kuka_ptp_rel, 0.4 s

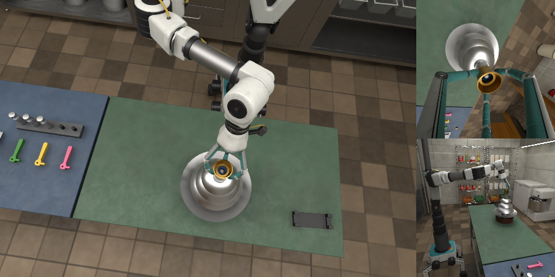R joints 103 35 -92 90 83 -88 68, 725 -187 346, 30 -7 -95, 93 -22 31, 41, tips 0 -24 198, 24 16 199, -23 16 199. Torso joints 376. Base. Camera 913 -261 1105, -35 3 -93, -3 100 5

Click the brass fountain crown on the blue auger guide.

PTP_REL {A1 -0.97, A2 0.21, A3 -0.18, A4 0.58, A5 -0.85, A6 0.68, A7 0.50}
GRIP(26.5)
SET_index({index_x -0.1, index_y 1.3, index_z -1.0})
